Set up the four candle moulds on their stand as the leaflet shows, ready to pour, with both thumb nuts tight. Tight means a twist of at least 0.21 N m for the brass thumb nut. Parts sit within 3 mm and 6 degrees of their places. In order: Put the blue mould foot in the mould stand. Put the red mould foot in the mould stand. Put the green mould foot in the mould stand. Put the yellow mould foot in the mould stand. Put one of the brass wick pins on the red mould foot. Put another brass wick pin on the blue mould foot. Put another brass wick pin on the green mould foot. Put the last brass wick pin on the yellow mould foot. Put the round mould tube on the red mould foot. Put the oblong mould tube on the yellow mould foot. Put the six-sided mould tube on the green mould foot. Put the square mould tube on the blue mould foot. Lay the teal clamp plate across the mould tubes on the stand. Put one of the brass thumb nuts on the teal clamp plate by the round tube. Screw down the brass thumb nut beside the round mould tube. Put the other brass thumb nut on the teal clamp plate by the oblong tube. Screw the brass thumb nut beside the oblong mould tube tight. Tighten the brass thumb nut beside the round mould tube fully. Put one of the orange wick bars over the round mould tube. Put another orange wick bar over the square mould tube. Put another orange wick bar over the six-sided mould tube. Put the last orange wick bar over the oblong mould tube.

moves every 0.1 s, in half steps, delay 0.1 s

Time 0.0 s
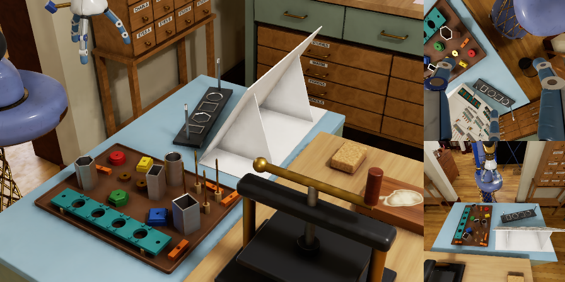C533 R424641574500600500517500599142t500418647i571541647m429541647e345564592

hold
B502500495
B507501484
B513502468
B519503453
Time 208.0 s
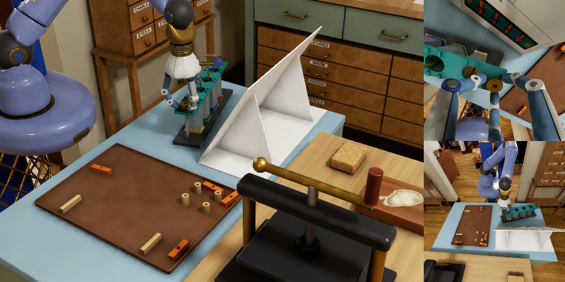C533 R479682566500600499459500409034t500475646i522512647m479513646e420592615

R500500500500392500500e491478471
R500500498500392500500
R500500500500390500500
R500498500502390502500
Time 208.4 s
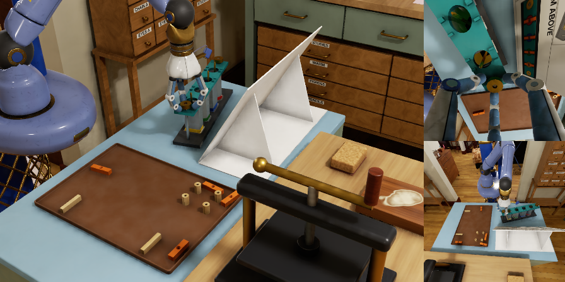C533 R479682566500600499546499411035t500474646i522513647m478513646e417585607

R498498500502390502500e493486471
R500500500500392500500
R500500500500392500500
R500500498500390500500
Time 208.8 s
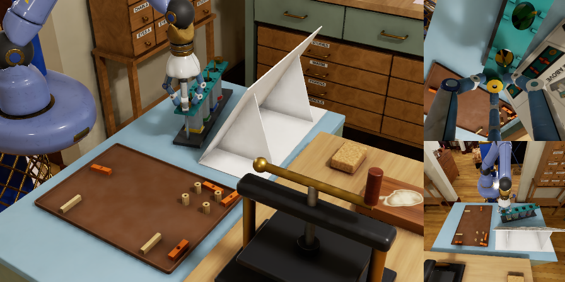C533 R479682566500600499596499472035t500474646i522513647m478513646e415582600

R500500500500390502500
R500500500500392502500e494492475
R500498500502392500500
R498500500502390500500
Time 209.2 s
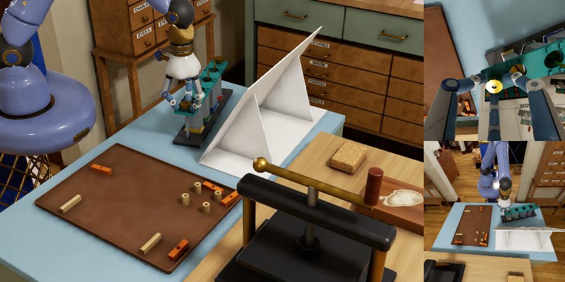C533 R480682566500600499586500550035t500474646i522513647m478513646e413580594

R498500500500390500500
R500498500500392500500e496496481
R500498500500392502500
R500500500500390502500
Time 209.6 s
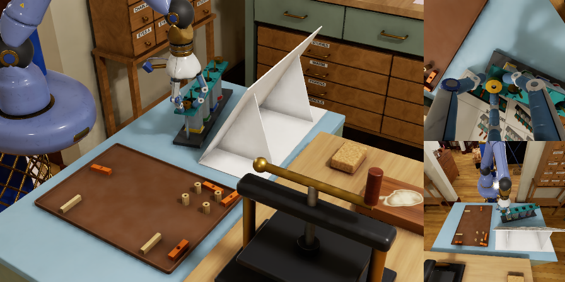C533 R479682566500600500533500594035t500474646i522513647m478513646e412579590

R500500500500390500500
R500500500500398500500
R500500500500436500500
R500500500500476500500
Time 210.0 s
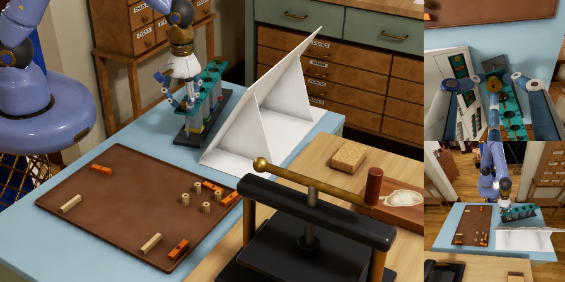C533 R479682566500600499450501587035t500474646i522513647m478513646e411578584

hold
hold
R500498500500502500500t500502500i498498500m502499500
R500498500500510500500t500504500i496497500m504498500
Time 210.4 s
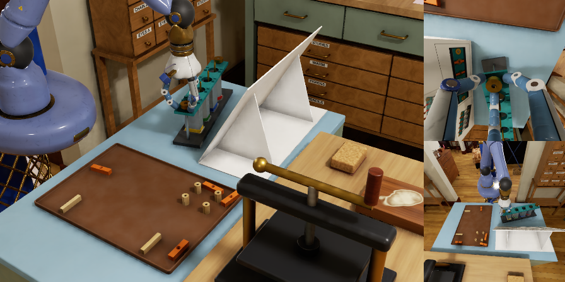C533 R479682566500600499447501585035t500474646i522513647m478513646e411578584

R500500500500548500500e503502514
R500500500500588500500t500504500i495498500m504498500
R500500500500608498500t500504500i496498500m504498500
R498500500500612498500t500501500i497499499m502499499e505504527
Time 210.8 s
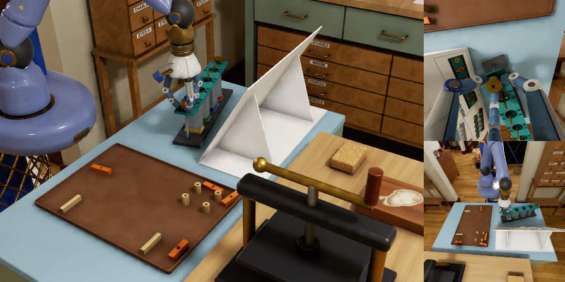C533 R480682566500600499477501597028t500477646i519510647m481511647e412579586

R498500500500612500500t500505498i493496496m506495497
R500500500500610500500t500508496i488494493m512491493
R500498498500610500500t500510495i487494493m513490492
R500498500500612500500i488494494m513491493e507508529
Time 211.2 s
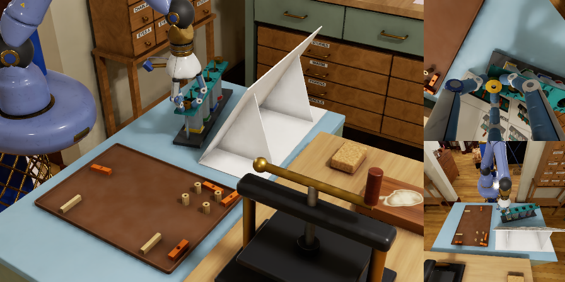C533 R479682566500600500564500577024t500479646i517509646m483511646e413580593

R500498500500612500500
R498498500500612500500
R498498500500612500500m512490493
R498498500498610500500e506512535
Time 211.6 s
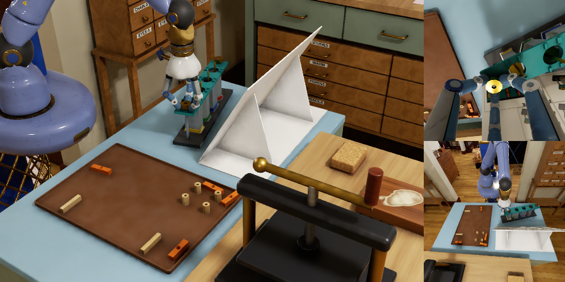C533 R480682566500600500600500505024t500480646i517509646m483511646e415582598

R498498500498610500500
R498496500500612498500
R498498500500612498500e509516533
R498498500500610500500
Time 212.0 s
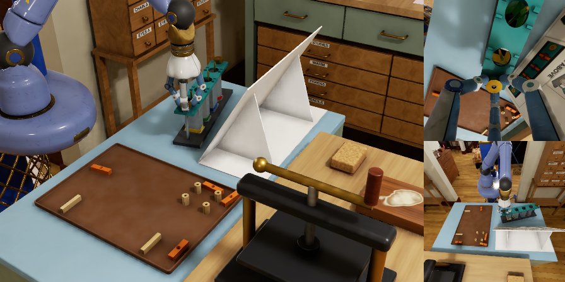C533 R480682566500600500572500431024t500480646i517509646m483511646e417585606

R498496500500610500500i487495494
R498496500500612500500e510522535
R498496502500612500500
R498498502500610500500
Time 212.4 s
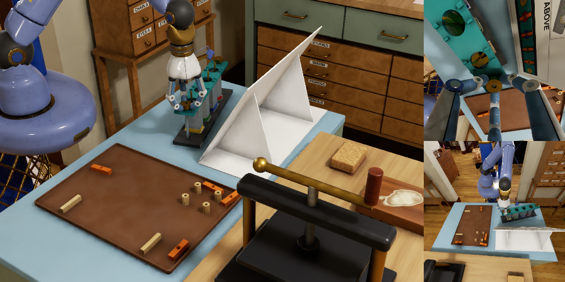C533 R480682566500600500498500400024t500480646i517509646m483511646e419590612

R498496502500610500500m511489494
R498496502498612500500e512532535
R498496502498612500500
R500496502500612500500
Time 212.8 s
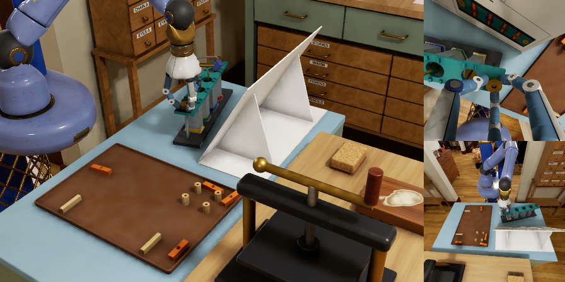C533 R479682566500600499426499433024t500480646i517509646m483510646e422596619

R500496502500610498500e513532526
R500496502500604498500t500506498i490496496m509492495
R500496502500566500500t500502499i497498498m503497498
Rt500499500i501500500m499500500
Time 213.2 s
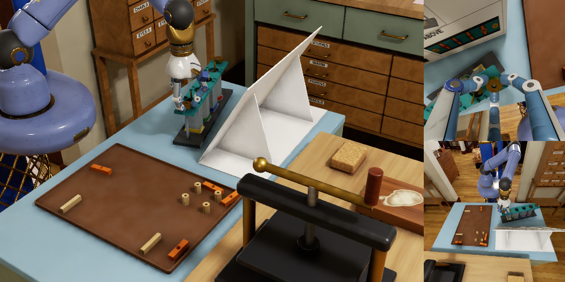C533 R479682566500600499400500503024t500479646i517510646m483510646e424602624

R500498502500494500500t500499500i501501500m499500500
R500500500500474500500t500498500i501501500m498501500
R500502500500440500500t500498500m498501500e495486489
R500500500500408500500t500498500i501501500m498501500
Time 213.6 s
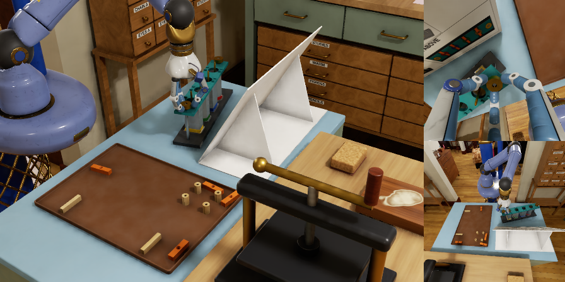C533 R479682566500600500400500493029t500477646i520511647m481511647e423600622

R498500500500394500500t500500499i501500499
R498500498500392502500i501500499e489470473
R500500498500390502500t500499500i502501500m498501500
R500498500500390500500
